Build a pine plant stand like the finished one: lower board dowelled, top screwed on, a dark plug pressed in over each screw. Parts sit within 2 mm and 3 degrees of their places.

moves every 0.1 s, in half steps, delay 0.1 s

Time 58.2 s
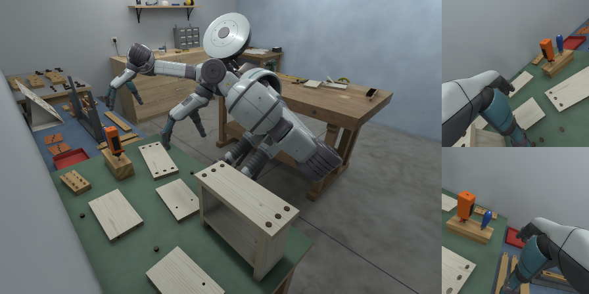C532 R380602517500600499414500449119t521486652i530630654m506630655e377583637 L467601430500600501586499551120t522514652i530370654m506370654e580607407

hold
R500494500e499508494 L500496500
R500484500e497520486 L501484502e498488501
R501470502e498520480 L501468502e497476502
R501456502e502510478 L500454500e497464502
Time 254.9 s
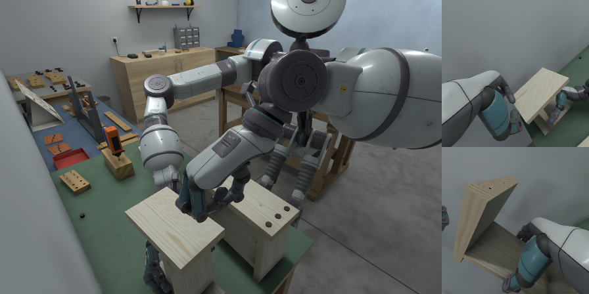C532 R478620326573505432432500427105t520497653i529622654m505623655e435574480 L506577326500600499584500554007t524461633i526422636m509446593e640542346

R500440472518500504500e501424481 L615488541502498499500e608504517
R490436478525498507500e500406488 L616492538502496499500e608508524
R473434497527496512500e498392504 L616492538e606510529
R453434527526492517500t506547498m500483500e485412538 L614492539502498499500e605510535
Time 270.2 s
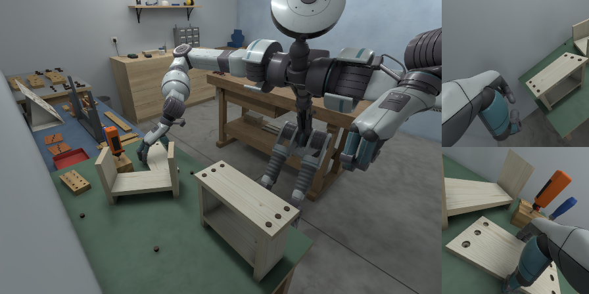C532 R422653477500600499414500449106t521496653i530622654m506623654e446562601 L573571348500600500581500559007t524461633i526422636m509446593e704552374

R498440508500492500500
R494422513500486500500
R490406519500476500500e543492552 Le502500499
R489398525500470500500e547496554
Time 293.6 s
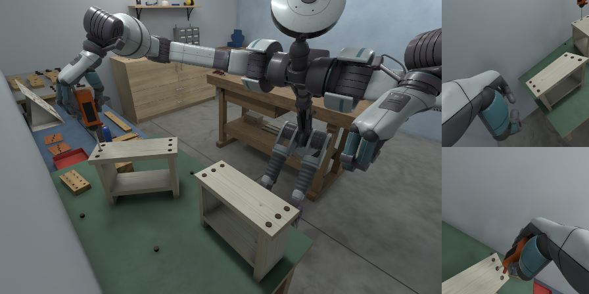C532 R394567417500600500426500433036t522531653i529588654m506588654e425543545 L573571348500600500581500559007t524461633i526422636m509446593e704551374

R501498502
R502498503
R501498506
R501496506
R501496506
R501498506
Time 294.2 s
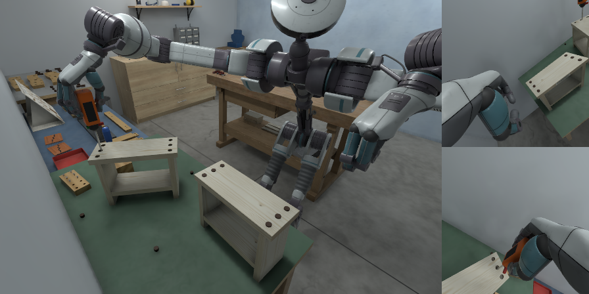C532 R394567419500600500426500433036t522531653i529588654m506588654e425544546 L573571348500600500581500559007t524461633i526422636m509446593e704551374

R499498507
hold
R500496504
R501498502
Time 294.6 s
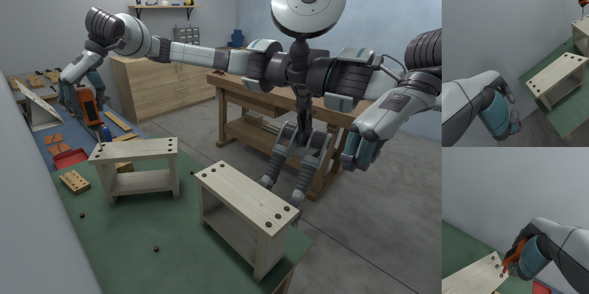C532 R394567419500600500426500433036t522531653i529588654m506588654e425544547 L573571348500600500581500559007t524461633i526422636m509446593e704551374

hold
R501498497
R502498495
R500498491
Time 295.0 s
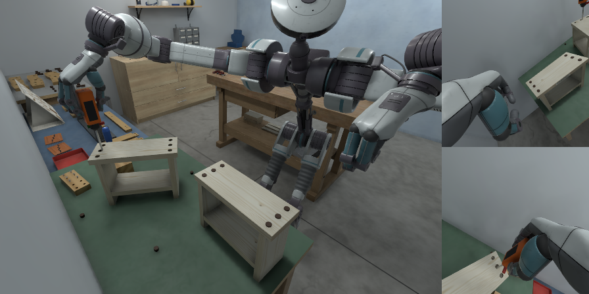C532 R394567419500600500426500433036t522531653i529588654m506588654e425544546 L573571348500600500581500559007t524461633i526422636m509446593e704551374

R500498491
hold
R501496497
Rt500521494i500486497
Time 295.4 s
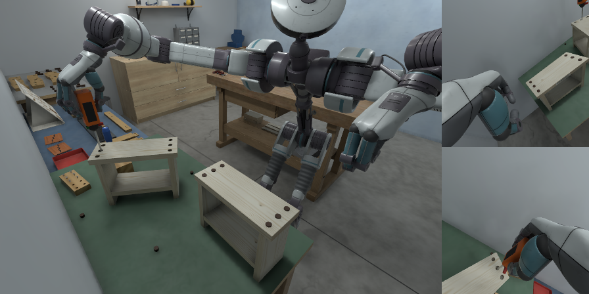C532 R394567418500600501425500433036t522531653i529588654m506588654e425544545 L573571348500600500581500559007t524461633i526422636m509446593e704551374

hold
R502498499
hold
hold
hold
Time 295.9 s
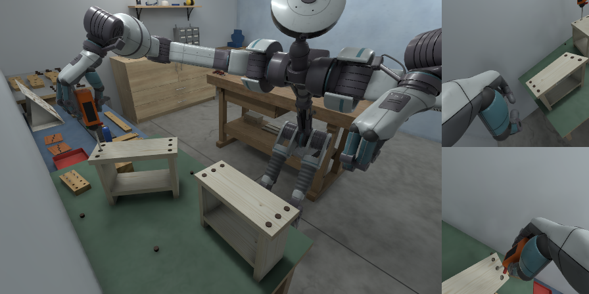C532 R394567418500600501425500433036t521531653i529588654m506588654e425544545 L573571348500600500581500559007t524461633i526422636m509446593e704551374

R500492500
R500486500
R500474500
R498466501e502480496
R487464505e502480496
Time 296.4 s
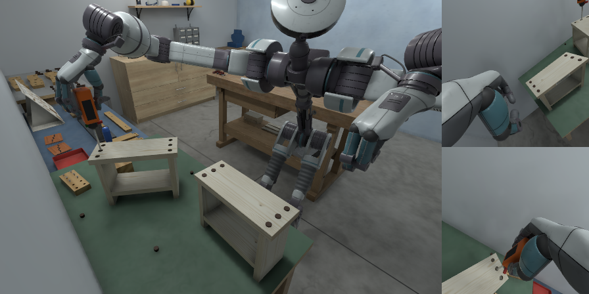C532 R394563418500600500426500433036t521531653i529588654m506588654e425542544 L573571348500600500581500559007t524461633i526422636m509446593e704551374

R470468512
R446490522
R424512529
R410540535
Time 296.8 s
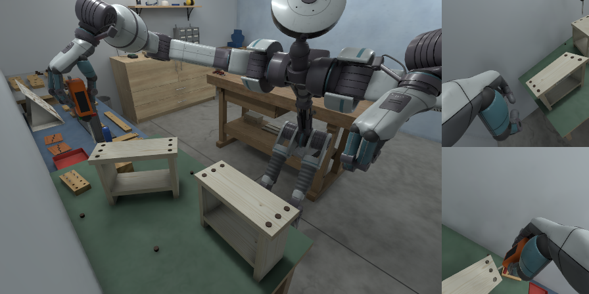C532 R386559420500600501425500433036t521531653i529588654m506588654e425542545 L573571348500600500581500559007t524461633i526422636m509446593e704551374

R408556536500500500500e499522519
R408566536e500522521
R413570533500500500500e498526517
R418576533e498526513
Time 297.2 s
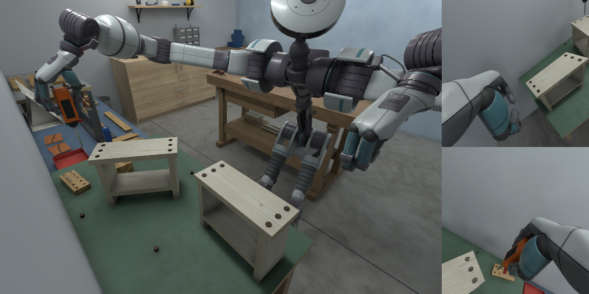C532 R365573429500600501425501433036t521531653i529588654m506588654e425547549 L573571348500600500581500559007t524461633i526422636m509446593e704551374

R421582531500500500500
R429586529
R439582523
R454576517
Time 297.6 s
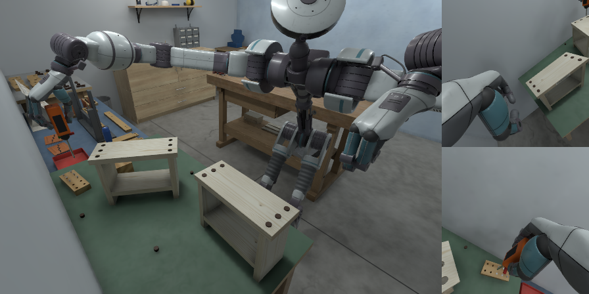C532 R352588434501600501426501433036t521531653i529588654m506588654e424553550 L573571348500600500581500559007t524461633i526422636m509446593e704552374

R471568510e499518503
R487558505500502500500e501510502
R497548502e499512503 Le501496497
R500532500t502522495i500487497
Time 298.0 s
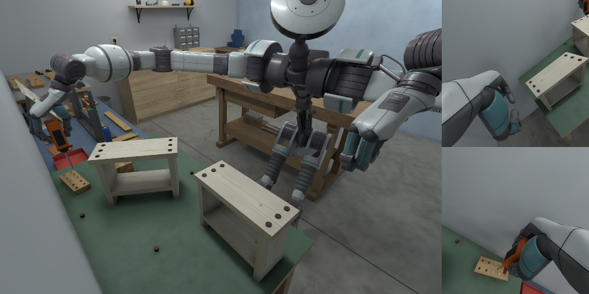C532 R346602436501600501425502434036t520531653i529588654m506588654e424556550 L573571348500600500581500559007t524461633i526422636m509446593e704550374

R502532503
R499504498
R502500499
hold
